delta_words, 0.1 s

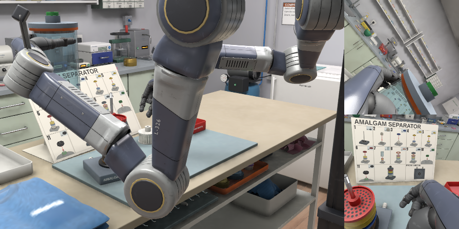R -80 320 1152, -44 88 -20, -41 0 91, 29, tips 15 16 125, 15 75 125, 6 44 74, -10 40 66, -21 39 59. L -282 90 931, 38 -12 92, 92 0 -39, 94, tips 14 7 124, 20 -101 125, 4 -102 126, -13 -102 122, -28 -103 103. Base. Camera 515, 0 28 96, 100 0 0

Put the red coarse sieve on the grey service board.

R left 23 up 26 near 8 tipnear 4 cw 1 tipleft 8 close 7t500506499i500494499m500500499r500500499l500500500 L up 1 tipaway 0 close 15t503463502i500519503m501512500r500505501l500499500 B500500500
